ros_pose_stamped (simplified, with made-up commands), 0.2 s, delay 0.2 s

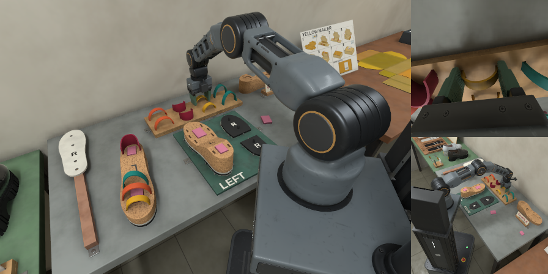R 455 -460 34, 0 0 -100, -72 -70 0, 59. Base. Camera 203 361 555, 21 -72 -66, -97 -24 -5
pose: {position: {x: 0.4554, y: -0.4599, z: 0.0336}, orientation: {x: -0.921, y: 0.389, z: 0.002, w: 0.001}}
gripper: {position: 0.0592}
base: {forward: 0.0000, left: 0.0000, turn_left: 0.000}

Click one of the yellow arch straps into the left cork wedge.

pose: {position: {x: 0.4525, y: -0.4423, z: 0.0691}, orientation: {x: -0.921, y: 0.389, z: 0.001, w: 0.001}}
gripper: {position: 0.0483}
base: {forward: 0.0002, left: 0.0000, turn_left: 0.000}
